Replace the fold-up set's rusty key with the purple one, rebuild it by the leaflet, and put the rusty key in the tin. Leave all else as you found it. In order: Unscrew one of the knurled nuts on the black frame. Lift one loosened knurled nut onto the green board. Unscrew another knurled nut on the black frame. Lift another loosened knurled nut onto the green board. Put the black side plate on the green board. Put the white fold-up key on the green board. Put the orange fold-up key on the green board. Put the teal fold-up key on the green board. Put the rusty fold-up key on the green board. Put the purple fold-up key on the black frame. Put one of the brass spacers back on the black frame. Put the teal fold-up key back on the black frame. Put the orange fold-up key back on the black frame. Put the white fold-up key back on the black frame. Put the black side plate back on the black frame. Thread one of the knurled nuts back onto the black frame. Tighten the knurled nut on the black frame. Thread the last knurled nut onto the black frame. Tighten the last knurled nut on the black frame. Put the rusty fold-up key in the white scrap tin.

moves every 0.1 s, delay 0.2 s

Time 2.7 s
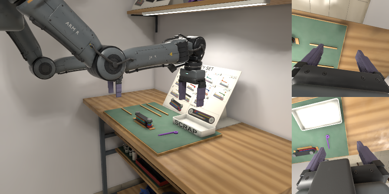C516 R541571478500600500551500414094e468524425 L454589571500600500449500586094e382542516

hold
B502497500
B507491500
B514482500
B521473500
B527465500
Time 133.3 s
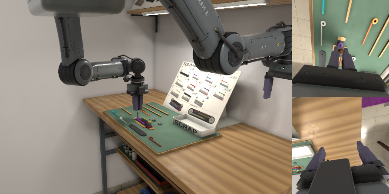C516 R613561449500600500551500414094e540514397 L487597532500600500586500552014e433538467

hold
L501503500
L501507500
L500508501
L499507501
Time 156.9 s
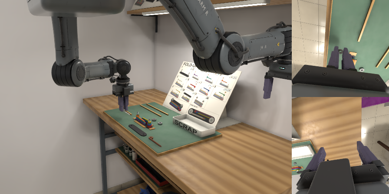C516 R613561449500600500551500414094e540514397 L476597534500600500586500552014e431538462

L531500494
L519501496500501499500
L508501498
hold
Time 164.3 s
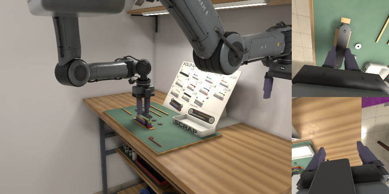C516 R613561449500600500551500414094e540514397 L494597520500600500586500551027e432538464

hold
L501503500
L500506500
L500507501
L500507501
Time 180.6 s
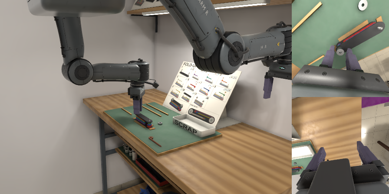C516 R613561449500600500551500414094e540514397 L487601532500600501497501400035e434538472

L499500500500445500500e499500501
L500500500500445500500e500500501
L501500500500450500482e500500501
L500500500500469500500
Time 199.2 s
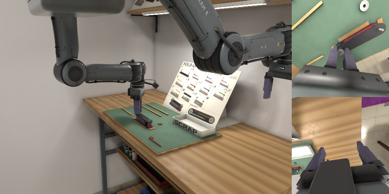C516 R613561449500600500551500414094e540514397 L487601532500600500450500413021e427538467

L500500500500554500500
L500500500500554500500
L500500500500554500500
L500500500500554500500
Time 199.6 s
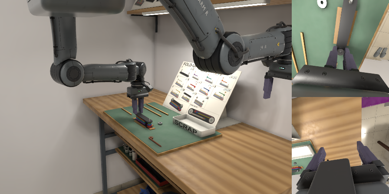C516 R613561449500600500551500414094e540514397 L487601532500600500402500479021e426538465

L500500500500554500500
L500500500500554500500
L500500500500554500500
L500500500500554500500
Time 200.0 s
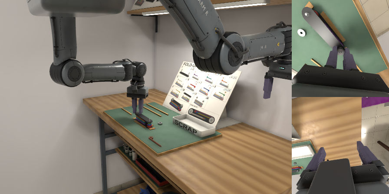C516 R613561449500600500551500414094e540514397 L487601532500600500413500550021e427538465

L500500500500554500500
L500500500500554500500
L500500500500554500500e508500510
L500500500500554500500
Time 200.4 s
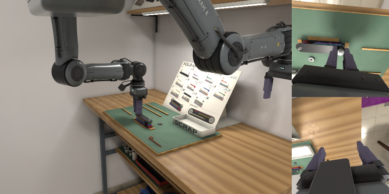C516 R613561449500600500551500414094e540514397 L487601532500600500489500599021e429538467

L500500500500554500500
L500500500500554500500
L500500500500554500500
L499500501500554500500e502499507
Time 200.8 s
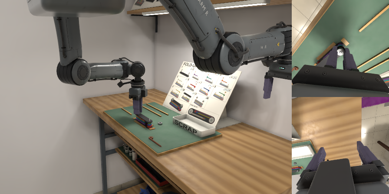C516 R613561449500600500551500414094e540514397 L487601532500600500558500581021e432538472

L499500501500555500500e500500500
L499500500501555500500e499500501
L499500500501555500500e499500501
L499500500500555501500e499499499
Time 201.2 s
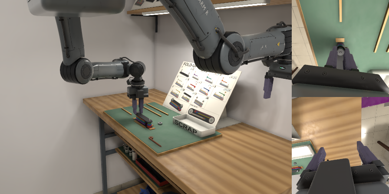C516 R613561449500600500551500414094e540514397 L487601532500600500599500512021e432538474

L500500499500555501500e500499498
L500500499500552500500e500500501
L499500500500532500500
hold
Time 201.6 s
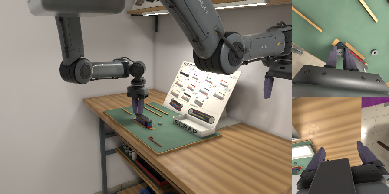C516 R613561449500600500551500414094e540514397 L487601532500600500576501435021e432538474

hold
hold
L500500501500501500514
hold
hold
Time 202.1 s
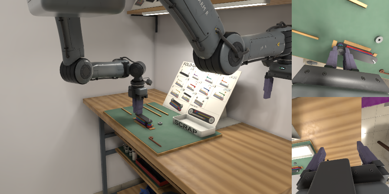C516 R613561449500600500551500414094e540514397 L487601532500600500563500422021e432538475

hold
L500500500
hold
hold
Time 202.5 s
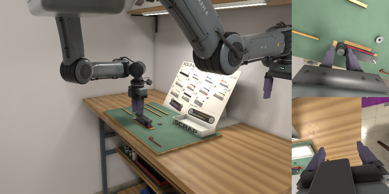C516 R613561449500600500551500414094e540514397 L487601532500600500562500422035e432538475

hold
L502489499500494500500e511500485
L505480498500485500500e520499474
L510485494500469500500
L512494493500455500500
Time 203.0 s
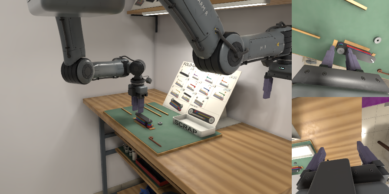C516 R613561449500600500551500414094e540514397 L488597532500600500571500429035e437538469

L513499492500448500500
L515500492500447500500
L515501491500447500500
L515502491500447500500
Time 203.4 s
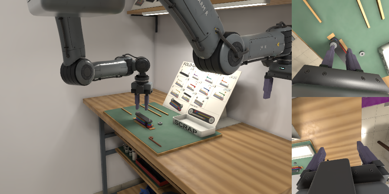C516 R613561449500600500551500414094e540514397 L495595528500600500600500507035e435538467

L515503492500448500500
L515503492500448500500
L515503492500447500500
L515503492500447500500
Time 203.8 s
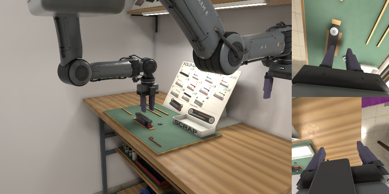C516 R613561449500600500551500414094e540514397 L501596525500600500571500570035e432538468

L515503492500447500500
L515504491500447500500
L515505492500447500500
L515506492500448500500
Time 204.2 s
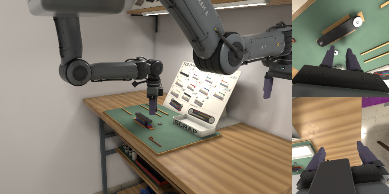C516 R613561449500600500551500414094e540514397 L508598520500600499487501599035e433538470

L515509493500451500500
L512512493500456500500
L507509496500474500500
L502505499
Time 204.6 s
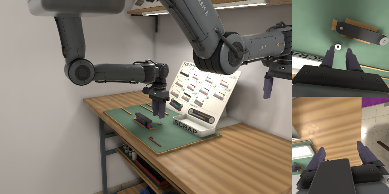C516 R613561449500600500551500414094e540514397 L514603517500600499427501568035e437538471

L500502500500499500500
hold
hold
L500506500
